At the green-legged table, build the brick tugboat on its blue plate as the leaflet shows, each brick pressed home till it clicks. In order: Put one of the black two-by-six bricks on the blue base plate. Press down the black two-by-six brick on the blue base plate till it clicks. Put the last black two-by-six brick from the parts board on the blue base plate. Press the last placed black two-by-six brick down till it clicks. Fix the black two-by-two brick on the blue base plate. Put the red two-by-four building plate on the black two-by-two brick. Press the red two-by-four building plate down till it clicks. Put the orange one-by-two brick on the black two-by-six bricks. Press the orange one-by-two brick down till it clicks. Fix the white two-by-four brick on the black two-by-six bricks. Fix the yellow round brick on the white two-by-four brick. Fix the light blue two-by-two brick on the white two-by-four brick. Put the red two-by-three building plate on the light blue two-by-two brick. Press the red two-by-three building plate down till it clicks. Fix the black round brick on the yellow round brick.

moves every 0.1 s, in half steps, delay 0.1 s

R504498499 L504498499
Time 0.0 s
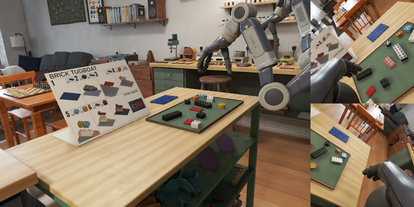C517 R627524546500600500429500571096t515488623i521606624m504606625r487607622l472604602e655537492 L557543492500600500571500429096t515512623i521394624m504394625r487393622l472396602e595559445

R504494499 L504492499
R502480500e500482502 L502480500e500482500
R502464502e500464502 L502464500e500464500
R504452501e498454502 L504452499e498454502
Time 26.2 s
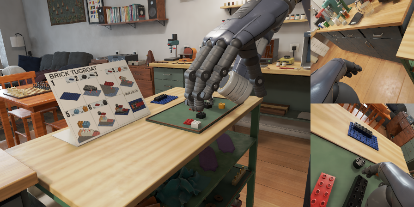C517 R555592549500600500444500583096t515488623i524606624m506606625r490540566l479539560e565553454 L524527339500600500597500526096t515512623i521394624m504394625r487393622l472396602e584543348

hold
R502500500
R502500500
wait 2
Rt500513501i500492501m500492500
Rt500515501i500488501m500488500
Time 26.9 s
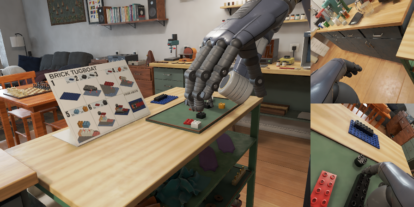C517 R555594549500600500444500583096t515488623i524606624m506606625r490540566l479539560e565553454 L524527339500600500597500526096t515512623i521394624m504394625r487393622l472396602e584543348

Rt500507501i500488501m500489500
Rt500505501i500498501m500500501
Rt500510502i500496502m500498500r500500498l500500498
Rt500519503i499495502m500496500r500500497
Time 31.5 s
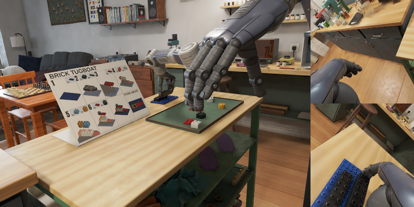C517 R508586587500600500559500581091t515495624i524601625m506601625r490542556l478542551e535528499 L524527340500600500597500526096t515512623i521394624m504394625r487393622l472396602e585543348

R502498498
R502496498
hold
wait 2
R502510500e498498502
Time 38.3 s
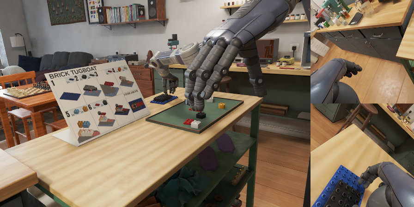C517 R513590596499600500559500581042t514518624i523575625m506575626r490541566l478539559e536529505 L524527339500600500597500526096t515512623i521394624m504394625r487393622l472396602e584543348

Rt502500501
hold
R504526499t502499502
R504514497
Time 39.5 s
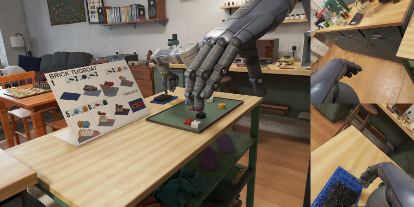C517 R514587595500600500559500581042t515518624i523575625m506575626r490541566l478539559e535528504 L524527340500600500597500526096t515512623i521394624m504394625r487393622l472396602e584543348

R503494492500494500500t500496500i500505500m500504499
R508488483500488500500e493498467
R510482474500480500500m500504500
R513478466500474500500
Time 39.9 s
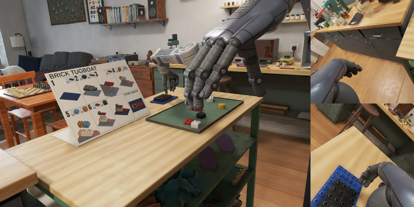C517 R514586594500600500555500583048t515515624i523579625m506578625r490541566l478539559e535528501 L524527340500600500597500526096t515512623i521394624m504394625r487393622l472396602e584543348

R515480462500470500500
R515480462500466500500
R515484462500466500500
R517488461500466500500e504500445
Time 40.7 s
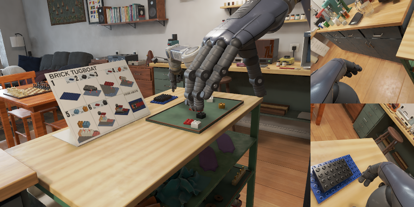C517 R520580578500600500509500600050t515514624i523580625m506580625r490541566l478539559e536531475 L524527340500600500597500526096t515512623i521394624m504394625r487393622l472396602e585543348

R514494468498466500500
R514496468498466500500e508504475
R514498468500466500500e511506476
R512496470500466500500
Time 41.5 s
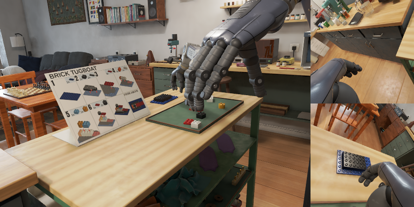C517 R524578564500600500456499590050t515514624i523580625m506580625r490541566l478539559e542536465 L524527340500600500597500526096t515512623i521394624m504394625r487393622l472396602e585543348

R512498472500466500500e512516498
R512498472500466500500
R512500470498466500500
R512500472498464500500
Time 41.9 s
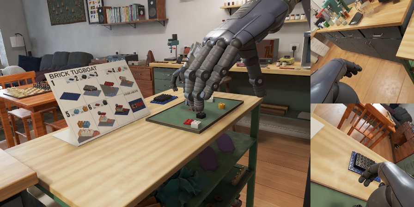C517 R527577557500600501434499575050t515514624i523580625m506580625r490541566l478539559e545541465 L524527340500600500597500526096t515512623i521394624m504394625r487393622l472396602e584543348

R512500472500464500500
R512500472500466500500
R512500472498466500500e507512507
R512500472498466500500e505510509
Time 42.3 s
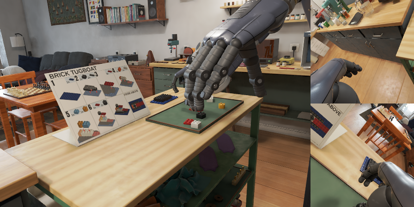C517 R529577550500600501416500554050t515514624i523580625m506580625r490541566l478539559e549546466 L524527340500600500597500526096t515512623i521394624m504394625r487393622l472396602e584543348

R512500472500466500500e509512509
R512500472500466500500
R512500472498466500500
R512500470498466500500
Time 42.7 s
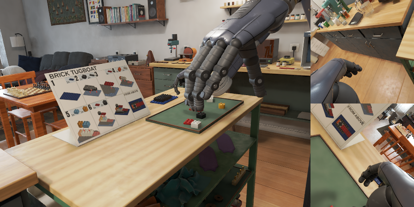C517 R531577544500600501405500530050t515514624i523580625m506580625r490541566l478539559e551548468 L524527340500600500597500526096t515512623i521394624m504394625r487393622l472396602e584543348

R512500470498466500500
R514500470500466500500
R514500470500466500500e509510507
R512502468498466500500
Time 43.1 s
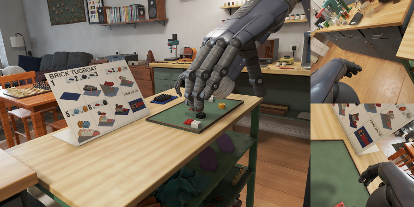C517 R534578537500600501400500504050t515514624i523580625m506580625r490541566l478539559e555552470 L524527340500600500597500526096t515512623i521394624m504394625r487393622l472396602e584543348

R512502468498466500500
R512502472500468500500e492492499
R512500484502476500500e432430488
R510500482500480500500e395378487
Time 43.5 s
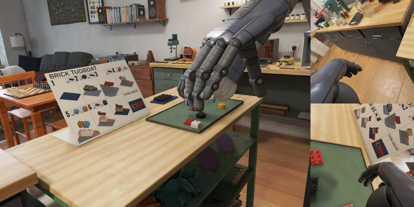C517 R536578530500600501403500478050t515514624i523580625m506580625r490541566l478539559e555553470 L524527340500600500597500526096t515512623i521394624m504394625r487393622l472396602e584543348

R506502475498480498500e430410492
R507502477498480498500e477466495
R512502474498476498500e481466495
R515502465500470500500e473446492
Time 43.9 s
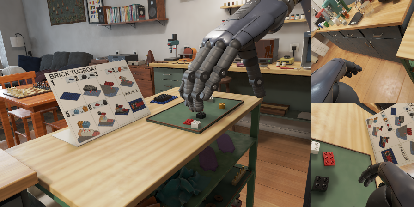C517 R537579526500600500407500463051t515514624i523580625m506580625r490541566l478539559e541536468 L524527339500600500597500526096t515512623i521394624m504394625r487393622l472396602e584543348

R514504460500466500500e476446487
R514506458500466498500e486458486
R516508459500468498500e493470481
R516510459500470500500e501480478
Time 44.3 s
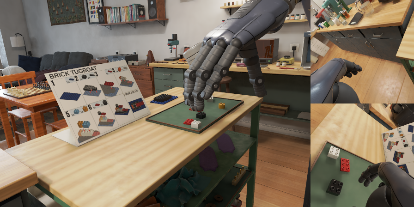C517 R540580517500600500419500441051t515514624i523580625m506580625r490541566l478539559e536526466 L524527340500600500597500526096t515512623i521394624m504394625r487393622l472396602e584543348

R515510463498482500500e501478476
R514510468498494500500e499474478
R509506480500498500500e498478486
hold
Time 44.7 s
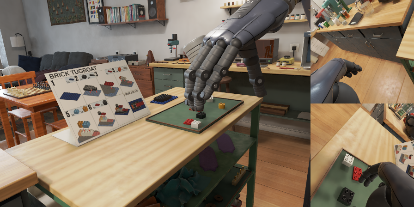C517 R543582508500600500429500430051t515514624i523580625m506580625r490541566l478539559e536521461 L524527340500600500597500526096t515512623i521394624m504394625r487393622l472396602e585543348

hold
hold
hold
hold
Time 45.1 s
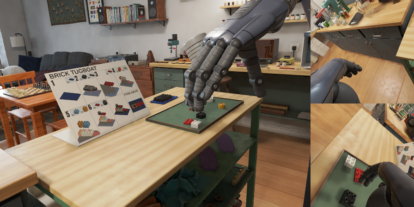C517 R544582508500600500429500430051t515514624i523580625m506580625r490541566l478539559e536519461 L524527340500600500597500526096t515512623i521394624m504394625r487393622l472396602e584543348

R500500502
hold
hold
hold
R505510503
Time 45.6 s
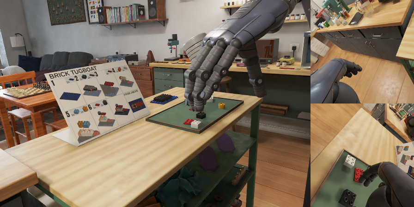C517 R543582508500600500429500430051t515514624i523580625m506580625r490541566l478539559e536519461 L524527340500600500597500526096t515512623i521394624m504394625r487393622l472396602e584543348

R507524503
R507536503500498500500
R505542503
R502536502e501508506
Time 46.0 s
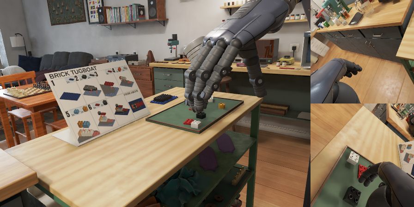C517 R544589508500600500429500429051t515514624i523580625m506580625r490541566l478539559e536522462 L524527340500600500597500526096t515512623i521394624m504394625r487393622l472396602e584543348

R502526500
R502514500
hold
hold
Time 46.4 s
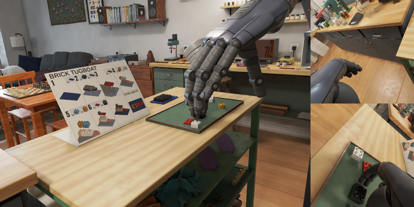C517 R544594508500600500429500429051t515514624i523580625m506580625r490541566l478539559e537524463 L524527340500600500597500526096t515512623i521394624m504394625r487393622l472396602e584543348

hold
Rt500509500i500492500m500491500
Rt500513500i500489500m500488500
Rt500512500i500488500m500488500
Rt500510500i500489500m500487500
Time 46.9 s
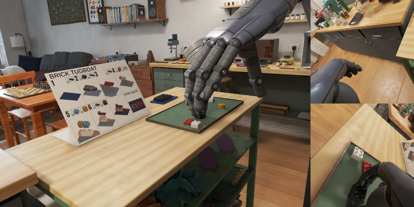C517 R544594508500600500429500429032t515524624i523571625m506571626r490541566l478539559e537524463 L524527340500600500597500526096t515512623i521394624m504394625r487393622l472396602e584543348

Rt500502500i500494501m500498500
Rt500505498i500500499m500499498
Rt501512496i499499498m500498497r500500497l501500498
Rt502515496i499497498m500495497
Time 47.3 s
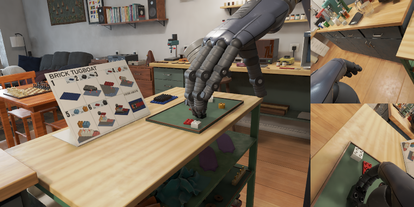C517 R544594508500600500429500429028t515524624i524568626m506568625r490541566l478539559e537524463 L524527339500600500597500526096t515512623i521394624m504394625r487393622l472396602e584543348

R502492502t501512497i499495499m500494498r500500497l501501497
R502480502t501512498i499493499m499492498r500500497
R500466502l500500498
R500452502t501512497r500500497l500500498
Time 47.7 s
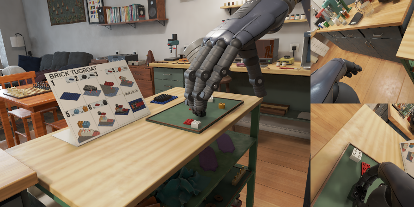C517 R544591509500600500429500429027t515526624i523569625m506568625r490541562l479540556e537524463 L524527340500600500597500526096t515512623i521394624m504394625r487393622l472396602e584543348

R499454506l500500498e490476503
R498468514r500501497l500501498e486476514
R498482514e490484516
Rr500501498l500501498
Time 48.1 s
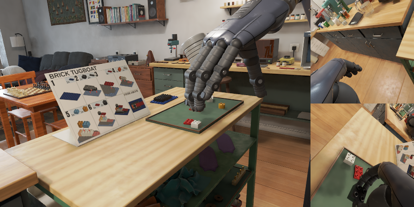C517 R544582510500600500429500429027t515526624i523568625m506568625r490541558l479541553e535519464 L524527339500600500597500526096t515512623i521394624m504394625r487393622l472396602e584543348

hold
Rt500513497r499501498l500501498
hold
R502500502
hold
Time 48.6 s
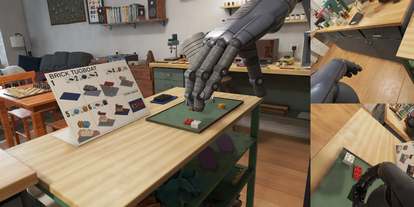C517 R544582511500600500429500429027t515526624i523568625m506568625r490542556l478542551e534519465 L524527339500600500597500526096t515512623i521394624m504394625r487393622l472396602e584543348

R499496510500502500500e493488509
R495490525500506500500e484472527
R486486544500514500500e475452550
R479484568500522500500e474446570
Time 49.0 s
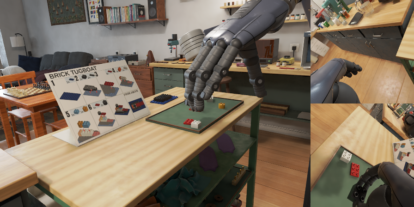C517 R542580516500600500426500433027t515526624i523568625m506568625r490542556l478542551e531513471 L524527339500600500597500526096t515512623i521394624m504394625r487393622l472396602e585543348

R475484582500530500500e482464571
R476488586500534500500e489476564
R477490582500536500500e494482555
R477492578500536502500e497486549
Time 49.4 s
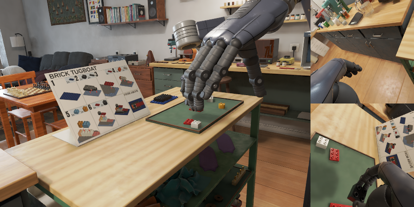C517 R537578532500600499413500451027t515526624i523568625m506568625r490542556l478542551e528507483 L524527340500600500597500526096t515512623i521394624m504394625r487393622l472396602e585543348

R477494576502536502500e497482539
R478496572502536500500e501486536
R480498570502534500500e503488534
R480498570502536500500e502494526
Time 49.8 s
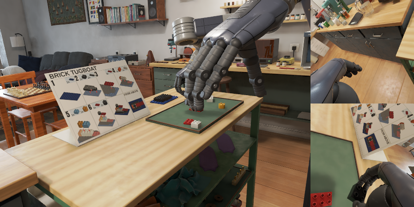C517 R531577551500600500402500480027t515526624i523568625m506568625r490542556l478542551e528503496 L524527340500600500597500526096t515512623i521394624m504394625r487393622l472396602e585543348

R480498570500536502500e503508524
R480498570502536502500e503502520
R480500570502536500500
R480500570500536500500
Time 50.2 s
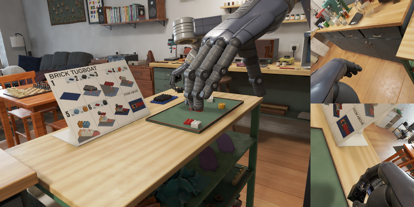C517 R526577565500600500400500504027t515526624i523568625m506568625r490542556l478542551e528504501 L524527340500600500597500526096t515512623i521394624m504394625r487393622l472396602e584543348

R478502572502536500500e506500525
R476504574502536500500e506498525
R477508578502534502500e509504531
R476512584502534502500e511508535
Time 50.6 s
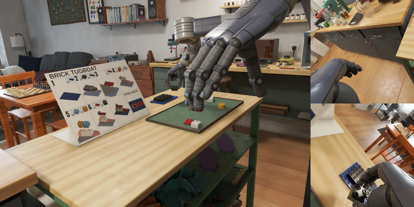C517 R520578582500600499405501532027t515526624i523568625m506568625r490542556l478542551e529503507 L524527340500600500597500526096t515512623i521394624m504394625r487393622l472396602e584543348

R476520584502534500500e516518542
R475528582502530500500e518520544
R479530568502522500500
R486524546
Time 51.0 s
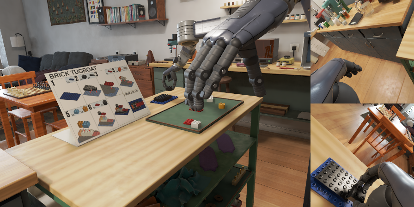C517 R515583601500600499415501553027t515526624i523568625m506568625r490542556l478542551e533506517 L524527340500600500597500526096t515512623i521394624m504394625r487393622l472396602e585543348

R492514525502502502500
R499506508
hold
hold
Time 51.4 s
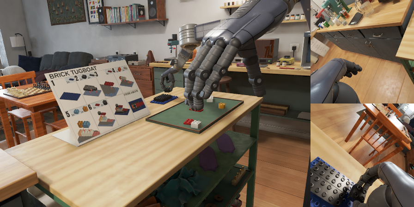C517 R513586606500600500417500555027t515526624i523568625m506568625r490542556l478542551e536510522 L524527340500600500597500526096t515512623i521394624m504394625r487393622l472396602e584543348

hold
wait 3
R504496497
hold
hold
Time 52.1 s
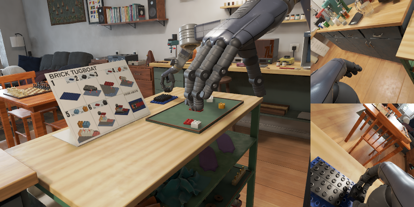C517 R513586606500600500417500555027t515526624i523568625m506568625r490542556l478542551e536510522 L524527340500600500597500526096t515512623i521394624m504394625r487393622l472396602e584543348

hold
R505502495500504500500
R509504495500506500500
R507510495
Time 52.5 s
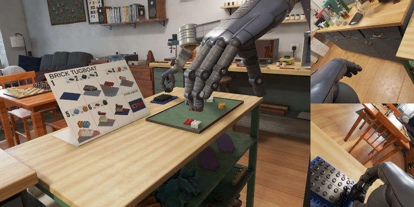C517 R514587605500600500418500557027t515526624i523568625m506568625r490542556l478542551e536510522 L524527340500600500597500526096t515512623i521394624m504394625r487393622l472396602e584543348

R503514495
R502516498
R502516500
R499510496
